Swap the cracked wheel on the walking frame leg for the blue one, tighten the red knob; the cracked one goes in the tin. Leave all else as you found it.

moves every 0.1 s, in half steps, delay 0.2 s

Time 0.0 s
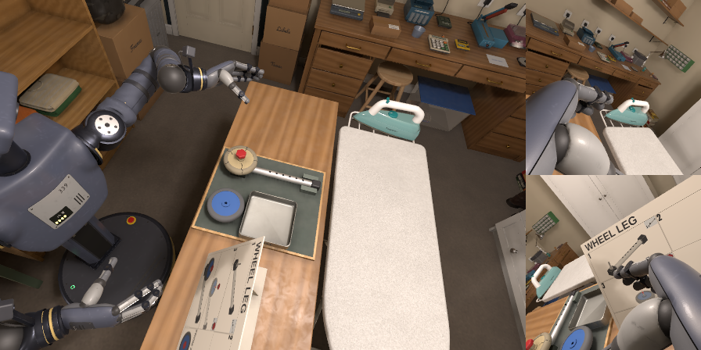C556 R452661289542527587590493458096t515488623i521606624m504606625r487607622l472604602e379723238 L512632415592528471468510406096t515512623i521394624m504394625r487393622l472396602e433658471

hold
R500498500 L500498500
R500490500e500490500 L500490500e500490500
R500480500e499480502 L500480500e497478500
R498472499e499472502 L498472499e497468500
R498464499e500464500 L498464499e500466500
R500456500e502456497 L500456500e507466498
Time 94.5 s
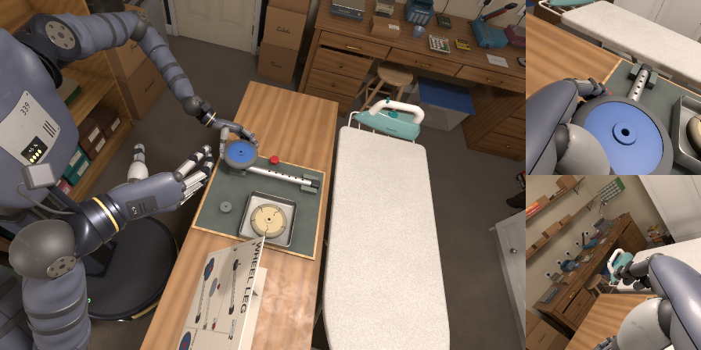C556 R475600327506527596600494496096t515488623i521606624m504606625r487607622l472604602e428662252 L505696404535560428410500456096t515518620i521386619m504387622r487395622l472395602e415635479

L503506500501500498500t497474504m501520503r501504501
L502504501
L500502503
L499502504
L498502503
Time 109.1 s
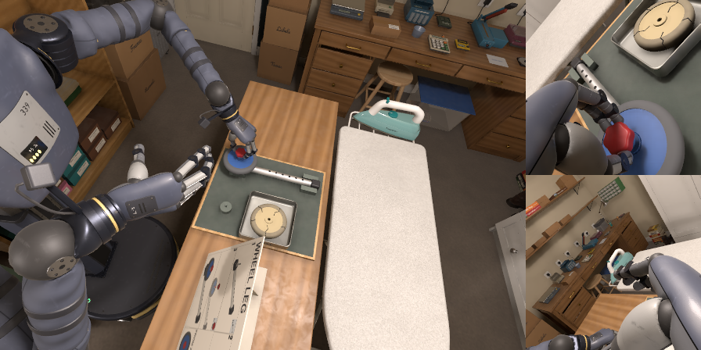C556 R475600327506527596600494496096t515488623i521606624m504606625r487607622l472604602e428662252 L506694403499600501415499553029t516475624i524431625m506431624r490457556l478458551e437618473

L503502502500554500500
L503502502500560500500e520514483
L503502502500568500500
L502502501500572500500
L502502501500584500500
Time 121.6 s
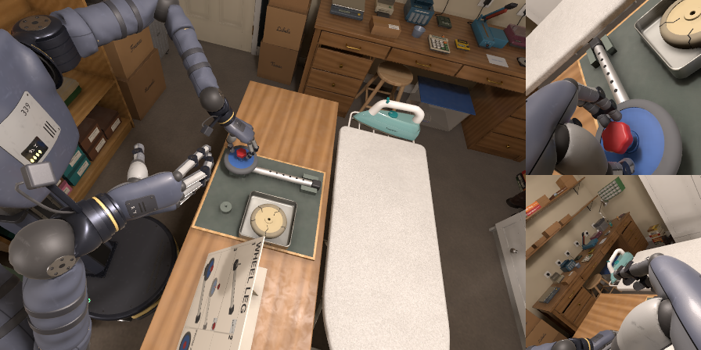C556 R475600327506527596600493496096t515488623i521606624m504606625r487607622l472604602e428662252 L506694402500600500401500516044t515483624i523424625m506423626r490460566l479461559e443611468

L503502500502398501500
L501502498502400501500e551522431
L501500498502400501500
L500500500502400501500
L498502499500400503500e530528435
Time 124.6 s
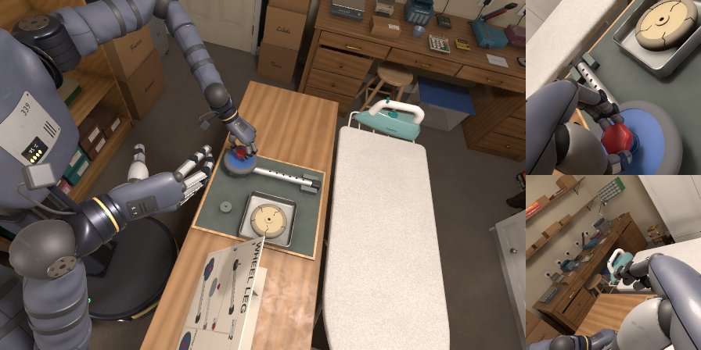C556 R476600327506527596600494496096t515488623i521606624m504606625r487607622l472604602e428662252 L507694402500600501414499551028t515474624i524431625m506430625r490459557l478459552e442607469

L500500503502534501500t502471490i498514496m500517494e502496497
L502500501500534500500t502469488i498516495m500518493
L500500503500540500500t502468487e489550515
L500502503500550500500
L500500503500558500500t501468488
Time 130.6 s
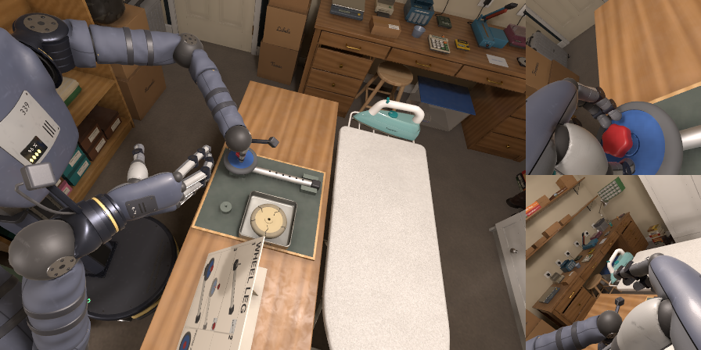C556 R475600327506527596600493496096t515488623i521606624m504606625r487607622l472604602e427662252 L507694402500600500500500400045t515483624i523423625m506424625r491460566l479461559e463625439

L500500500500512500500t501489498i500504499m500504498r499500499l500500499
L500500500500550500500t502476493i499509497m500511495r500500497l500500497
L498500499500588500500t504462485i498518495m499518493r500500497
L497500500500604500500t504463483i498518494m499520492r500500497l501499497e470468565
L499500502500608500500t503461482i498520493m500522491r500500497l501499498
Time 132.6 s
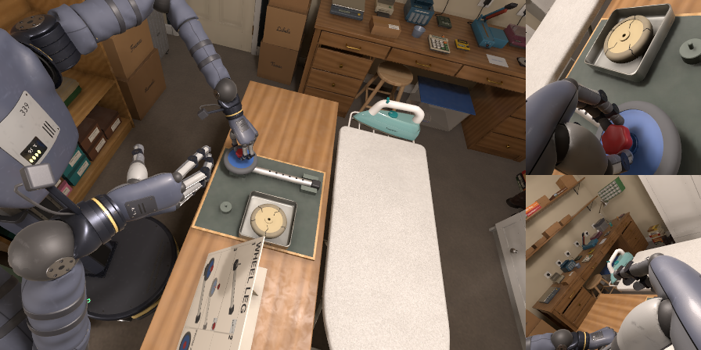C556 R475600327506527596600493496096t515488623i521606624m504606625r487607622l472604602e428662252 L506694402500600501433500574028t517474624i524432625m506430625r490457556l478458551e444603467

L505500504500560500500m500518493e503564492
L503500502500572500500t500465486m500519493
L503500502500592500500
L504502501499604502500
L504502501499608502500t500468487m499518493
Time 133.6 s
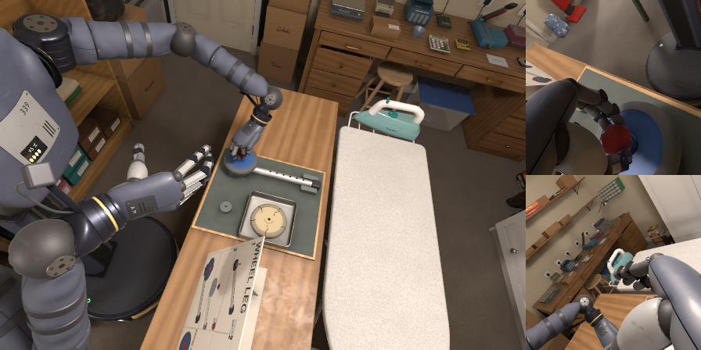C556 R475600327506527596600493496096t515488623i521606624m504606625r487607622l472604602e427661252 L507694403501600500569500572028t516474624i524432625m506430625r490457556l478458551e460623445

L501500498502608501500m499516494
L501500498504584501500
L500500497504540501500t501471490
L498500499502510501500
Lt500474491i498510497m500515495
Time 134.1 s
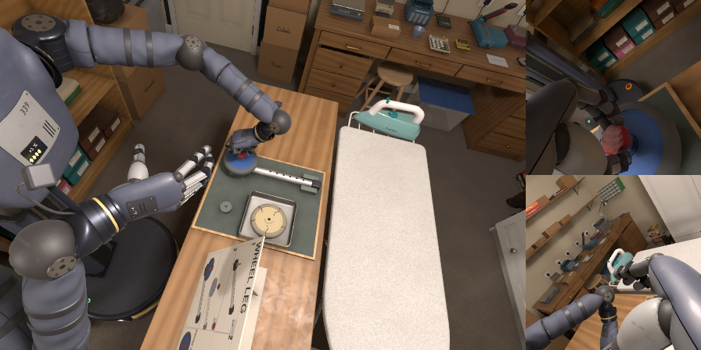C556 R475600327506527596600494496096t515488623i521606624m504606625r487607622l472604602e427661252 L508694403500600499597499474028t515474624i524433625m506430625r490457556l478458551e468620428

Lt499480494i498507498m500512496
L498500499500498500500t500490497i499504499m500506498
L498500499500496500500t500499500i501500500m500501500
L498500499500470500500t500501500i501499500m500499500
L499500502500428500500t500502500i500497500m500497500
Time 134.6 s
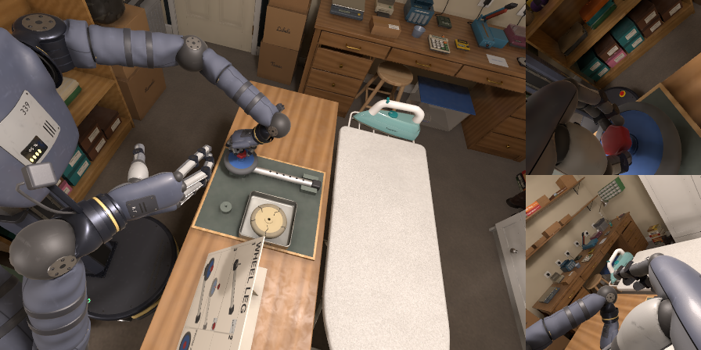C556 R475600327506527596600494496096t515488623i521606624m504606625r487607622l472604602e427661252 L508694403500600500595500470029t515474624i524432625m506430625r490457556l478458551e468620428

L498502503500400500500t500503500i500496500m500496500e484510545
L498502503500392500500t501507500i499493500m500494500r500501502l500501501
L498500503500392500500i499495500m500497500r500504504l501502505e467502580
L496498502500392500500t500504500r500501505l500501503
L497498500498392499500t500501500r500501503l501502505
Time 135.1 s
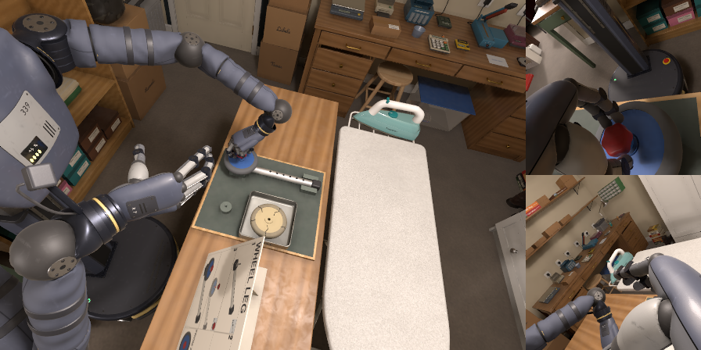C556 R476600327506527596600494496096t515488623i521606624m504606625r487607622l472604602e427661252 L507695403500600500593500537039t515480624i525427625m506424626r490457556l478458551e464622437

L498498499498392499500r500499504l500501504e437488593
L498498499498392499500t500499500
L497498500498392499500r500499503
L497500498498404499500r500500502l501500502e450468555
L497498498500426497500
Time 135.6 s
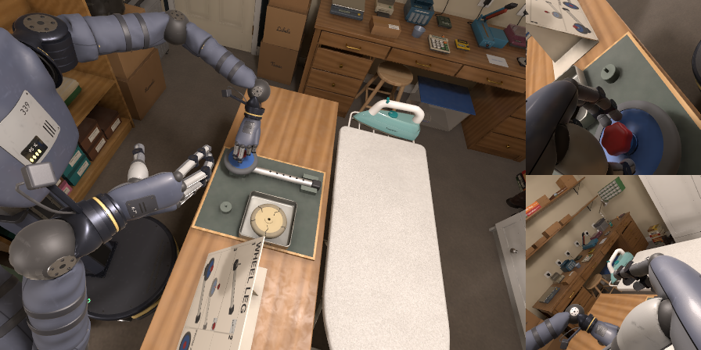C556 R475600327505527596600494496096t515488623i521606624m504606625r487607622l472604602e427661252 L507695403499600501515499599045t515483624i524424625m506423625r490459563l478461558e449620461

L500498497501440498500r500501501
L500500497500444500500r500501501e493462510
L500500497498448499500
L498500499498454499500
L498500499500458500500e506478495
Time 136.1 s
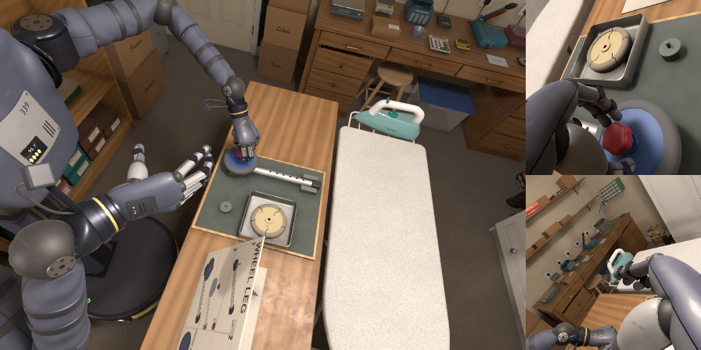C556 R475600327506527596600493496096t515488623i521606624m504606625r487607622l472604602e427662252 L507695402500600501446499584044t515483624i524424625m506423625r490459565l479461560e441611469

L498500499500458500500
L500500497500456500500
L500500500502448501500
L502500501500434500500
L503500500500422500500e515528486
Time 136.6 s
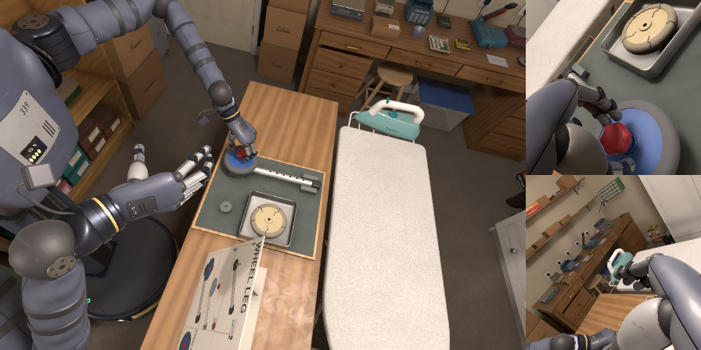C556 R475600327506527596600494496096t515488623i521606624m504606625r487607622l472604602e427661252 L506695402500600500416500555044t515483624i524424625m506423625r490460566l479461560e441608470

L504498498501410498500
L504498498501398498500e550526448
L502500497500392500500
L501502498502392501500e561526423
L501502498502392501500
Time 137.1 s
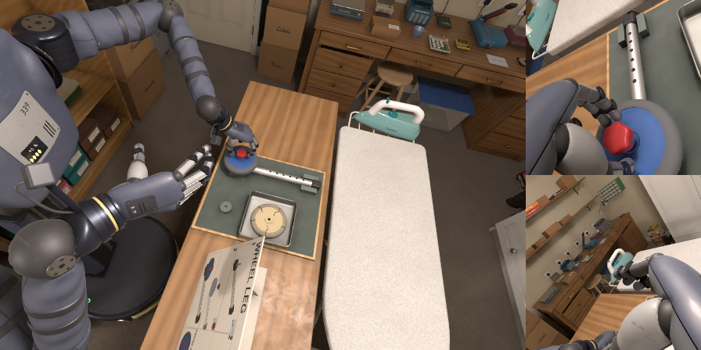C556 R475600327506527596600493496096t515488623i521606624m504606625r487607622l472604602e428661252 L507694402500600499402500479044t515483624i524424625m506423625r490460566l479461560e447616464

L503500500502392501500e548530421
L500502500500390503500
L500500500500394503500e531528431
L498500499502430504500
L498500499502474501500
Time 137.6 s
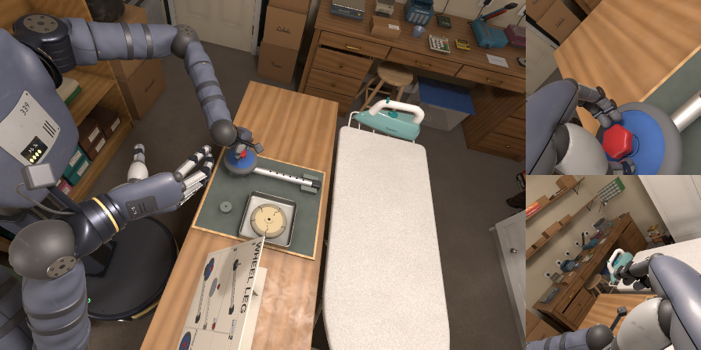C556 R475600327506527596600493496096t515488623i521606624m504606625r487607622l472604602e427661252 L508694402501600499469500405044t515483624i524424625m506423625r490460566l479461560e460625445

hold
L499498502500500500500
Lt500498500i500502500m500503500
L501500498500502500500t500489500i500510500m500511500
L501500498500504500500t500492499i500503500m500504499l500500499
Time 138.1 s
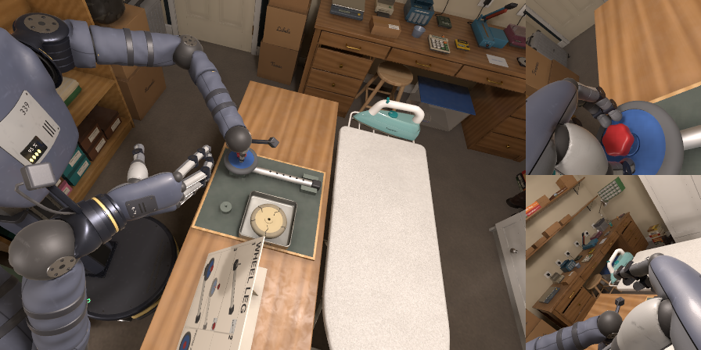C556 R475600327506527596600493496096t515488623i521606624m504606625r487607622l472604602e427661252 L508695402500600500500500400044t515483624i524424625m506423625r490460566l479461560e462627439

L500500500500506500500t499500500m500502500l500501500
L500500500500508500500t500492498i499504499m500506498l500500499
L500500500500540500500t502475493i498514497m500515495r500500497l500500498
L498500499500582500500t504460484i498521494m499521491l501500497
L497500500499602502500t504459482i498520494m499522491r500500497l501500497e472466566
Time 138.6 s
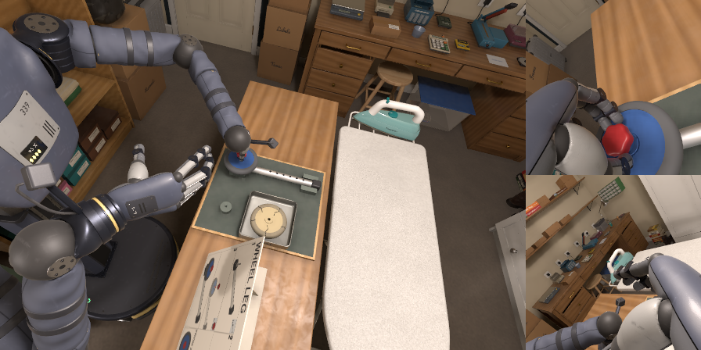C556 R475600327506527596600494496096t515488623i521606624m504606625r487607622l472604602e427661252 L508695402500600500496500400033t515477624i524429625m506429625r490460566l479461559e462626439

L497500500499608502500i498521494m499522491r500500497
L497500500500608500500t504460481i497520493r500500497l501500498e453470575
L497500500498606499500t504461482i497520493r500500497l500500498
L496502502497608500500t503464485i497518494m500520492r500500497l500500498e442472569
L496502502499608502500t502468488i498516495m501518493l500500498
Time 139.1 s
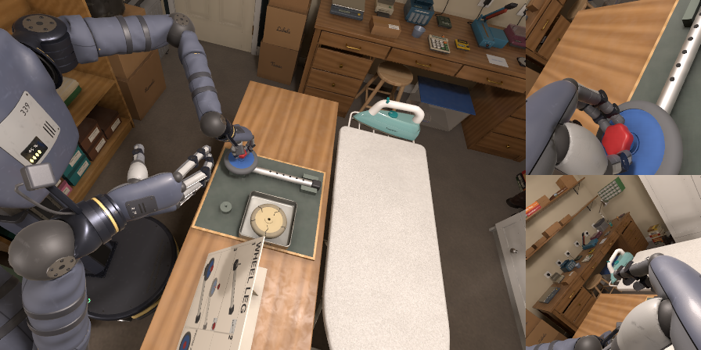C556 R475600327506527596600494496096t515488623i521606624m504606625r487607622l472604602e427661252 L507694402500600500418500443028t516474624i524432625m505431625r490460561l479461555e454619456

L496502502500596500500t500471490i498515496m501516494r500499498l500499498
L496502502497582500500t500474491i498514496m500515494e475468524
L496502502497574500500t499476492i498513497m500514495r499499498l500499499
Re500500497 L496502502497560500500t500477493i499512497r499499499l500499499e504460498
L499502502499544502500t500476492
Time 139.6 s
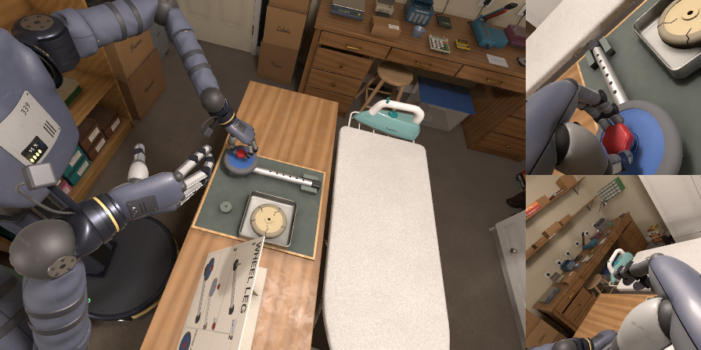C556 R476600327506527596600494496096t515488623i521606624m504606625r487607622l472604602e427661252 L507694402500600501406500534028t516474624i524431625m506430625r491459558l479460552e442611469

L499502502499536502500t501473491i498514496m500516494r500498499l500499499
L500502503500536500500t502471490m499517494e509488491
L500502503502536501500t502470489i498515495m499518493e498518503
L500502503502538501500t502470489
L500502503500548500500
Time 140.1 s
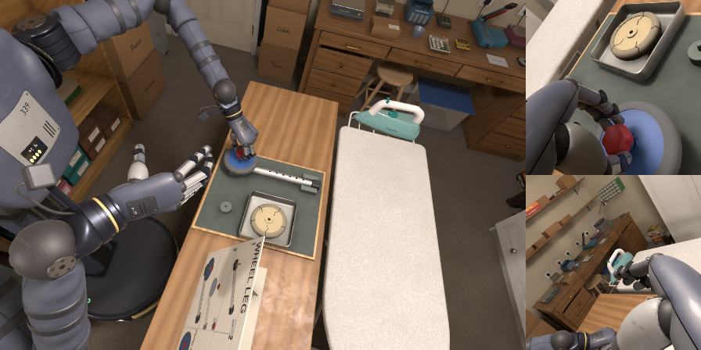C556 R475600327506527596600494496096t515488623i521606624m504606625r487607622l472604602e427661252 L507695402500600500430500572029t515475624i524432625m506430625r490457556l478459551e443603468

L499500504500558500500t502469488
L500500503500562500500
L500502503500576500500
L502500504500594500500
L503502502500606500500e557524432
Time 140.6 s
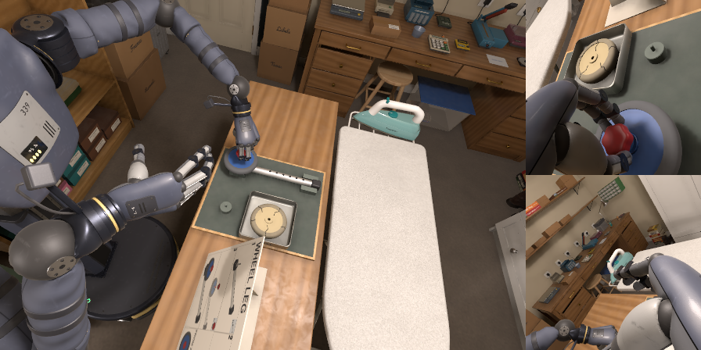C556 R475600327506527596600494496096t515488623i521606624m504606625r487607622l472604602e427661252 L507695403500600500465499594028t515474624i524432625m506431625r490457556l478459551e444614468

L502502501500608500500
L503500502500608500500e566510407
L504500501503608500500t502470489
L503500500503608500500
L503500500503610500500e536494413
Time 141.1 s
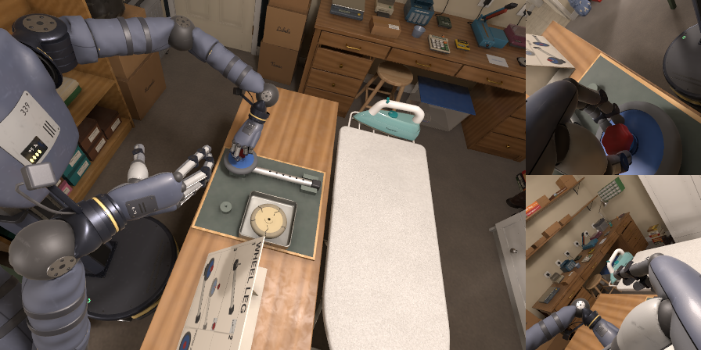C556 R475600327506527596600494496096t515488623i521606624m504606625r487607622l472604602e427661252 L507695403500600499563501578028t515474624i524432625m506431625r490457556l478459551e458620449

L503500500501610498500
L503500500501608498500t501471490m500517494
L503500500503580500500e513488465
L503500500504536498500
Lt501475492i498512497m500514495
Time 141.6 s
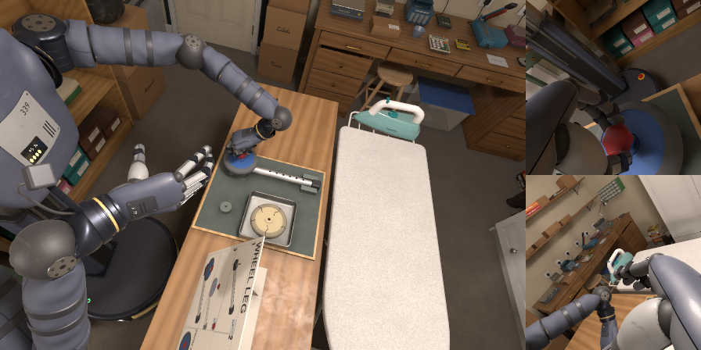C556 R475600327506527596600494496096t515488623i521606624m504606625r487607622l472604602e427661252 L507695403500600498599500486028t516474624i524432625m506431625r490457556l478459551e467620429

L502500501t500479493i498510497m500513495
Lt500477493i498511497
L502500501500498500500t500489498i499505499m500507498
L502500501500494500500t501500500i501500500m500501500
L502500501500468500500t500501500i500499500m500499500
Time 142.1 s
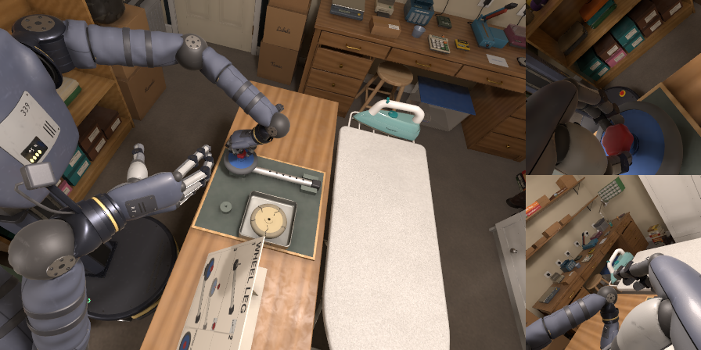C556 R475600327506527596600493496096t515488623i521606624m504606625r487607622l472604602e428661252 L507695403500600500595500470029t515475624i524432625m506430626r490457556l478459551e468618427

L502502501500428500500t500502500i500497500m500498500
L499502502500402500500t500503500i500497500m500497500e485512544
L498500503500394500500t500507500i500493500m500494499r500501502l500501502
L497500500500396500500i499493500r500501504l500501503e465500578
L497500500500396500500t500504500i499497500m500498499r500503505l501503504
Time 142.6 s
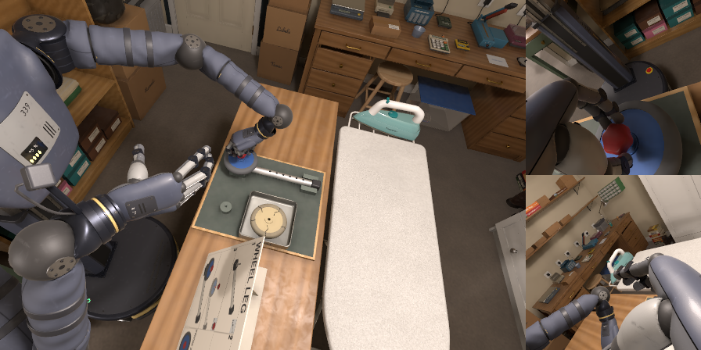C556 R475600327506527596600494496096t515488623i521606624m504606625r487607622l472604602e428661252 L507695403500600500598500518035t515478624i525428625m506427626r490457556l478459551e466621433

L497498500498394499500t500501500r500501506l501501505e449492594
L497500500498394499500
L496500499498396499500m500501500r500500504l500500503e439482584
L496498499498396499500r500500502
L497498498498406499500r500500502l500500502
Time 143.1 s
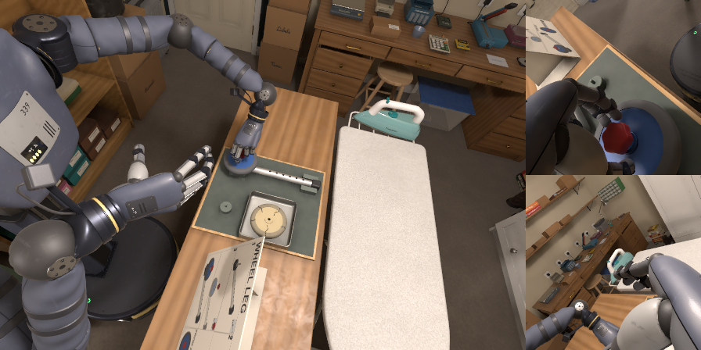C556 R475600327506527596600493496096t515488623i521606624m504606625r487607622l472604602e427661252 L507695403500600501536499593045t515483624i524423625m506423625r490459563l479461557e454620456

L497500498500424497500r500500501
L498500496501436498500e484458518
L500500497500442500500
L500498497498450499500
L498500499500458500500
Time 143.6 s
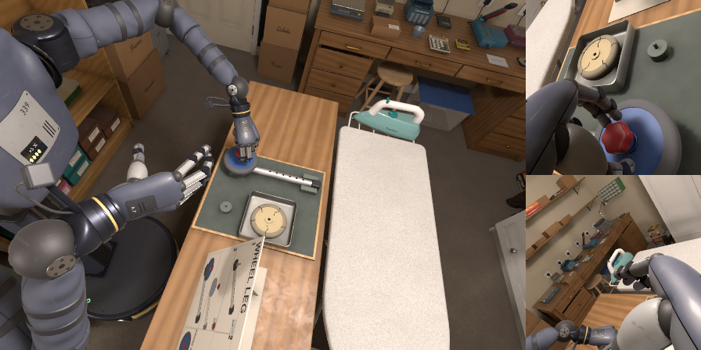C556 R475600327506527596600493496096t515488623i521606624m504606625r487607622l472604602e427661252 L507695403500600501462499592045t515483624i524423625m506424625r490460566l478461559e443612468

L497500500500462500500
L498500499500462500500e498500503
Re500502503 L500500497499460502500
L500500500500450500500
L500500500500438500500
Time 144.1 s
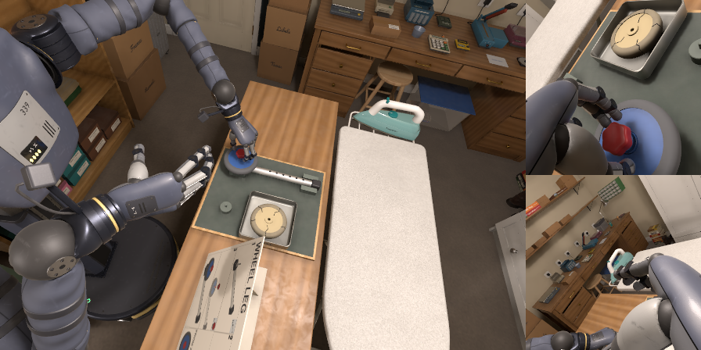C556 R475600327505527596600494496096t515488623i521606624m504606625r487607622l472604602e427661252 L506695402500600500424500565045t515483624i524423625m506424625r490460566l478461560e443605468

L503498500501432498500e508524493
L503500500501420498500
L502498497500406500500
L502500497500398500500e553524444
L504502498502394501500
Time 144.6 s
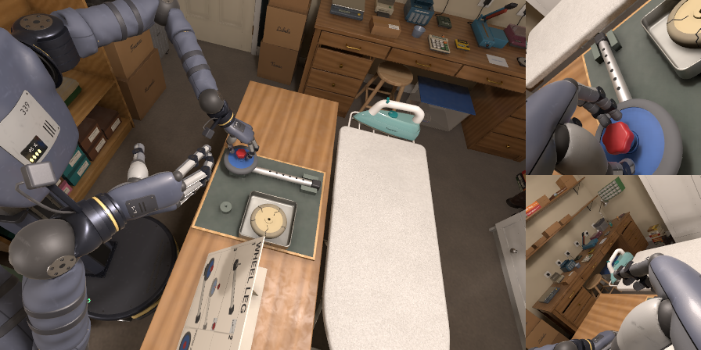C556 R475600327506527596600493496096t515488623i521606624m504606625r487607622l472604602e427661252 L507695402500600500400500510045t515483624i524423625m506424625r490460566l478461560e443613468

L503502500502394501500
L501502498502396501500e551528423
L498500499502396501500
L498500499500396503500e536524430
L498502499502426504500
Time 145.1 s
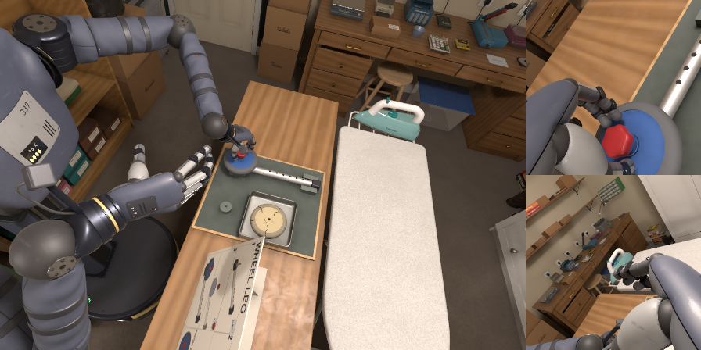C556 R475600327506527596600494496096t515488623i521606624m504606625r487607622l472604602e427662252 L508695402501600499438500422045t515483624i524423625m506424625r490460566l478461560e457621451

L500500497502470504500
hold
L499500502500500500500
Lt500498500i500502500m500501500
Lt500490500i500510500m500510500
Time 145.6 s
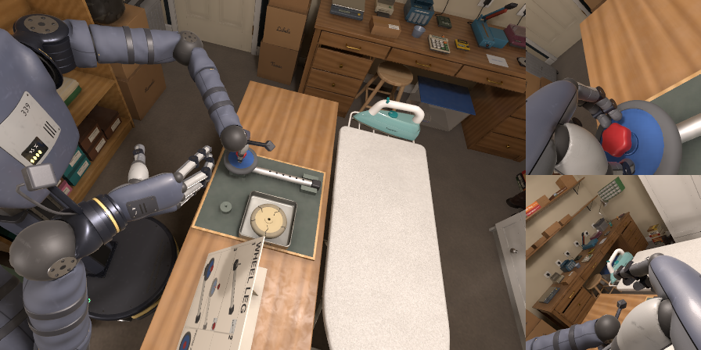C556 R476600327506527596600494496096t515488623i521606624m504606625r487607622l472604602e428662252 L508695402500600500486500401045t515483624i524423625m506424625r490460566l478461560e462625441

L500500500500504500500t500497500i500504500m500503500
L500500500500506500500t501486498i499506499m500506499r500500499l501500499
L500500500500506500500t503472491i498512496m500512495r500500497l501500497
L500500500500536500500t505459483i498520494m499520492
L500500500500576500500t504461483i498520494r500500497l501500497
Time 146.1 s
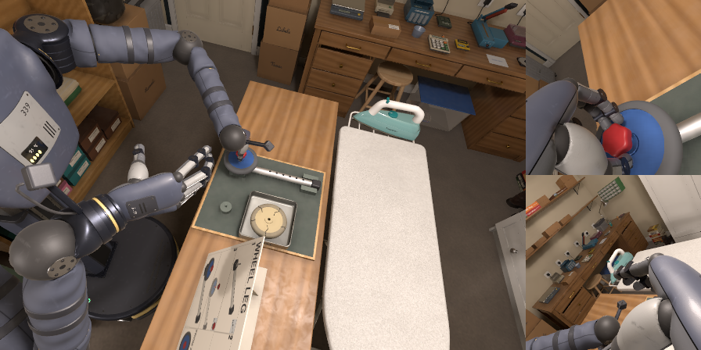C556 R475600327506527596600494496096t515488623i521606624m504606625r487607622l472604602e428662252 L508695402500600500484500401033t515477624i524429625m506428625r490460566l479461559e462625441

L499498502498598499500t504460482i497522493m499522491r500500497l500500498e467470565
L499500502498604499500m500521492l500500498
L499500502500604500500t504461482i498520493r500500497l500500498
L496500502500604500500t503462483i498519494m501518493l500499498e447470570
L499500502500606500500t502464485i498518495m500517493r500499497l500499498
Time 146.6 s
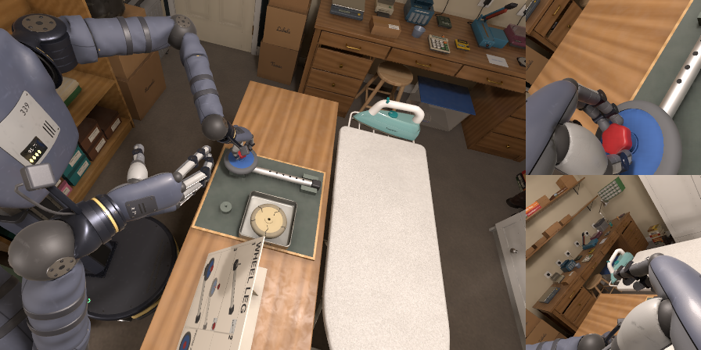C556 R475600327506527596600493496096t515488623i521606624m504606625r487607622l472604602e427662252 L507695402500600500425500434028t516474624i523432625m505431624r490460561l479461555e455619454

L499500502499606502500t501467487i498516495m500516494l500499498
L499500502497594500500t500469488m500515494r500499498l500499498e465470534
L499502502497576500500t500471490i498515496m500514495e485460517
L497502500497568500500t500473490i498514496r499499499l500499499
L499500502498558499500i498513496m500514495
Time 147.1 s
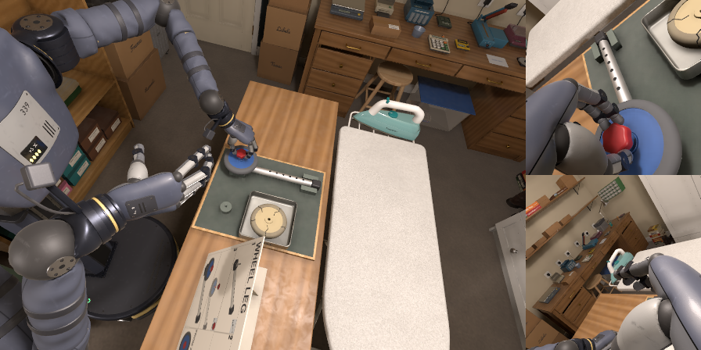C556 R475600327506527596600493496096t515488623i521606624m504606625r487607622l472604602e427662252 L507695402499600501403499525028t516474624i524431625m506430625r490459557l478459552e442612469

L499500502498544499500t501474491r499499499
L500500503500536500500t501472490i498514496m500515495r500499499
L500500503500534500500t501470489i498515496m500516494
L502500501500536500500e495526506
L502500501500536500500
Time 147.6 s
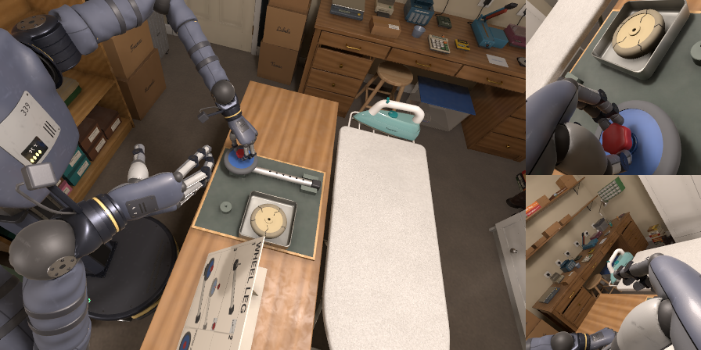C556 R475600327506527596600494496096t515488623i521606624m504606625r487607622l472604602e428662252 L506695402500600500428500569029t515474624i524431625m506430625r490458556l478458551e444602467

Re500500500 L500500503500544500500e489558509
L500500503500558500500e493570502
L500500503500570500500e507566488
L502500501500582500500
L503500502500594500500
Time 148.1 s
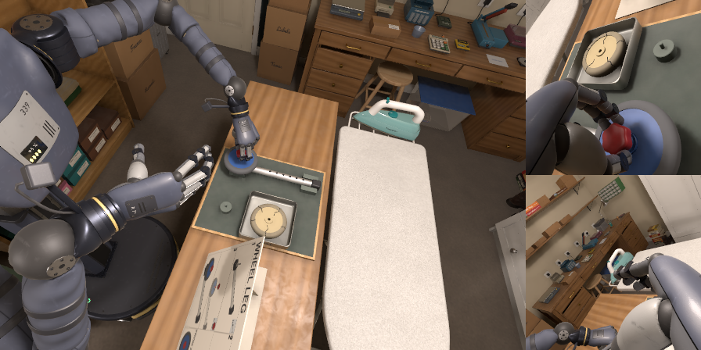C556 R475600327506527596600493496096t515488623i521606624m504606625r487607622l472604602e427662252 L507695402500600500456500590028t515474624i524431625m506430625r490457556l478458551e442614469

L503500502500602500500
L502500501500606500500t500471490e566512417
L502500501502606501500
L503500500503606500500e561498403
L503500500503606500500
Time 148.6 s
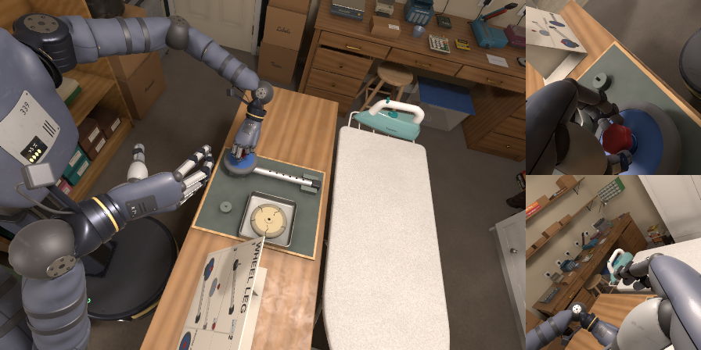C556 R475600327506527596600493496096t515488623i521606624m504606625r487607622l472604602e427661252 L507695403500600499548501588028t515474624i524431625m506430625r490457556l478458551e454623454

L503500500503606500500e540490415
L503500500503606500500i498514496m500515494
L503500500503606500500
L501500498503578500500e511484468
L501500498503534500500
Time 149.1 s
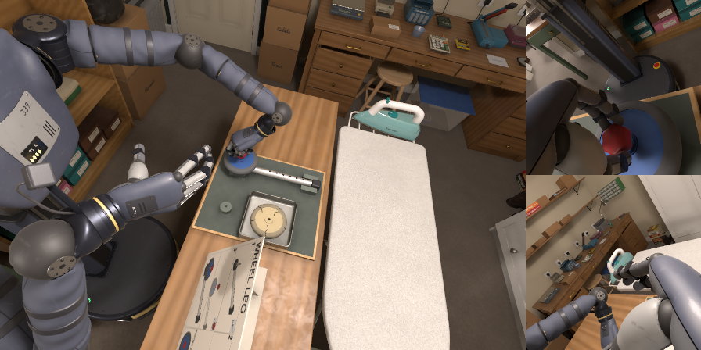C556 R475600327506527596600494496096t515488623i521606624m504606625r487607622l472604602e428662252 L507695403500600499600500506029t515474624i524432625m506430625r490457556l478458551e466622432

hold
hold
Lt501472490i498513496m500514495
L500500500500498500500t500486497i499506499m500507498
L500500500500488500500t500501500i500499500m500501500
